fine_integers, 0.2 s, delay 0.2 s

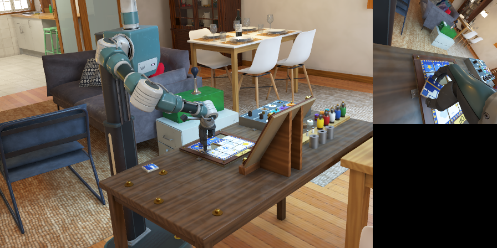R 362 57 841, 0 0 -100, -60 80 0, 50, tips 15 14 124, 24 79 125, 6 79 125, -10 43 56, -22 42 51. Base. Camera 1354 -1438 1605, -55 76 -34, 82 56 -7
36214,5661,84070,10007,-29733,12,5020,1509,1354,12428,2412,7873,12513,645,7874,12541,-1004,4274,5597,-2198,4214,5090,0,0,0

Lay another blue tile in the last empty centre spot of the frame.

35012,12857,83856,17861,-25810,25,3540,1566,2820,12241,2354,7151,12440,613,7120,12361,-1016,4294,5583,-2131,4132,5155,4,-8,0
